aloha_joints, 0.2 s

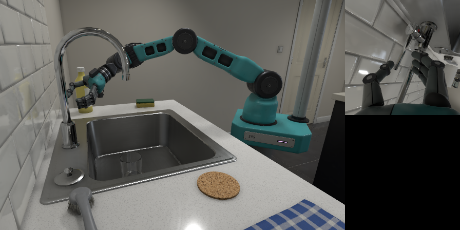R joints 67 59 56 -48 12 -140, 507 -589 1049, 86 -18 -47, -3 91 -42, 36, tips 0 -25 122, 19 25 123, 0 26 123, -19 26 123. Camera 1014 -18 1226, -88 -36 -32, -39 92 2
[1.175, 1.033, 0.985, -0.836, 0.207, -2.435, 0.34, 0.000, -0.025, 0.122, 0.019, 0.025, 0.123, 0.000, 0.026, 0.123, -0.019, 0.026, 0.123]

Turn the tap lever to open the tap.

[1.167, 1.056, 0.942, -0.832, 0.218, -2.417, 0.30, 0.000, -0.024, 0.122, 0.019, 0.022, 0.123, 0.000, 0.022, 0.123, -0.019, 0.022, 0.123]
